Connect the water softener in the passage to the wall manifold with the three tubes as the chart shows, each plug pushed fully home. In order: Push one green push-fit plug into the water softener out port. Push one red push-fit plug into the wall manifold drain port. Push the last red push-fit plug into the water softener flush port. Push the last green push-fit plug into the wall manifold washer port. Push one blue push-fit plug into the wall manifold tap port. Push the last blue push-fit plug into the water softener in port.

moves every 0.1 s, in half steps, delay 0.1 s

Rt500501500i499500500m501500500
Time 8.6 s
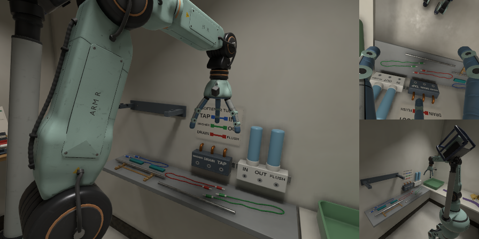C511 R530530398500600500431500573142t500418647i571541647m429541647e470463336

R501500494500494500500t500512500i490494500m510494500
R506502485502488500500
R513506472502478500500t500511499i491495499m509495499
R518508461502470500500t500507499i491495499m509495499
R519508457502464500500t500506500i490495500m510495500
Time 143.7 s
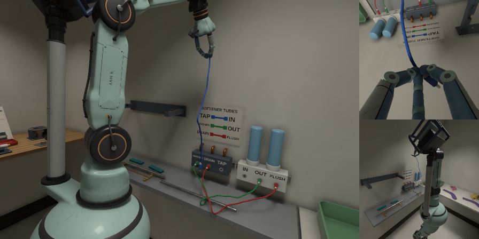C511 R534464459534586538464475590000t500494647i509504647m494501647e451451391

R594534470491500496500i463480465
R591546474488500497500
R582560478487498501500
R567574482488498505500
R549588488488496507500t500529479i465481468m536481465
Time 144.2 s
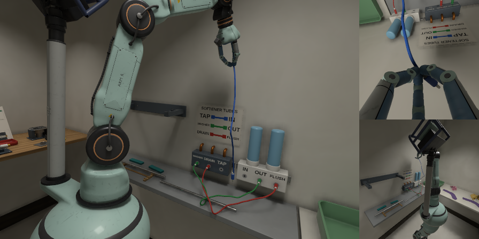C511 R558474451535589530463484591000t500494647i509504647m494501647e465454397

R529594493487496509500t500524483i470484475m531484473
R516592496489496512500t500527481i467482471m534483469
R509584498491496510500t500529478i464481467m537481464
R504566499494498509500t500531477i463480465m538480462
R502546499494498507500t500528479i465482469m535482466
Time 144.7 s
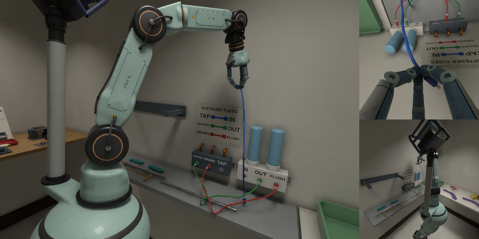C511 R566499449525594522460490591000t500494647i509504647m494501647e473456400

R500524500t500529478i464481467m537481464
R500508500t500530478i464481466m537481463
Rt500530477i463480465
Rm538480462
hold
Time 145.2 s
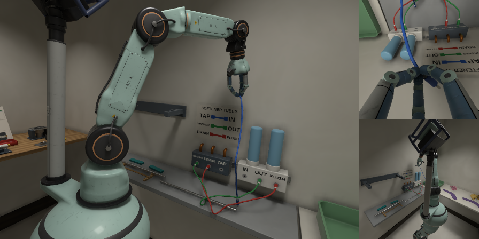C511 R566505449522595520460491591000t500494647i509504647m494501647e474457401

hold
hold
hold
hold
hold
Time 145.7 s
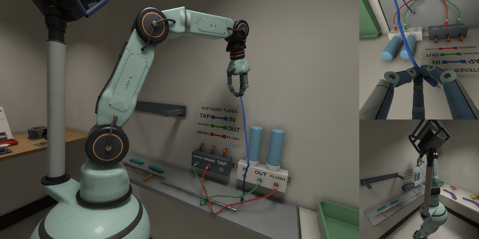C511 R566505449523595520460491591000t500494647i509504647m494501647e474457401

Rt500526481i467482471m534483469
Rt500521487i473486480m528486478
Rt500516491i480490487m521490485
hold
Rt500516491
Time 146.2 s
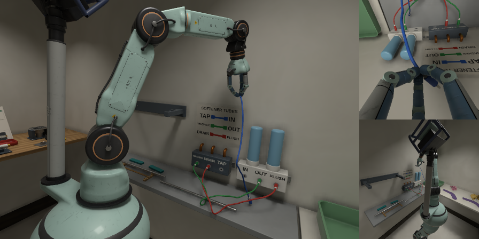C511 R566505449523595520460491591000t500494647i510504647m494501647e474457401

hold
hold
hold
hold
hold
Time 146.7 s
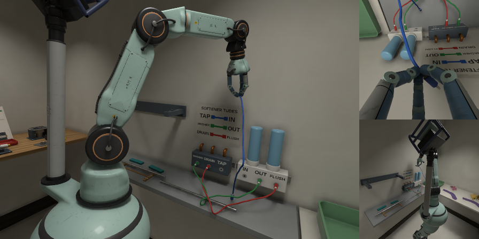C511 R566505449523595520460491591000t500493647i510504647m494502647e474457401

hold
hold
hold
hold
hold
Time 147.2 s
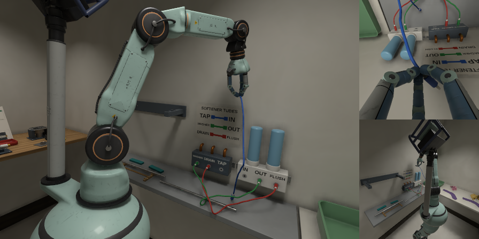C511 R566505449523595520460491591000t500493647i510504647m494502647e474457401

hold
hold
hold
hold
hold
